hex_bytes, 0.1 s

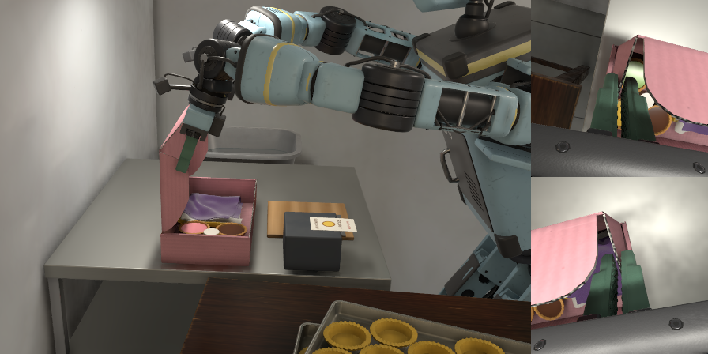R -134 376 1367, -33 94 2, 5 -1 100, 6. L -143 374 1064, -33 94 1, 1 0 100, 6. Base. Camera 580, 1 35 94, 100 -3 0

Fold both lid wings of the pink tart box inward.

7FA7F47FD7FB7D9834ED680480F7FC8007D27CAEE0800800800
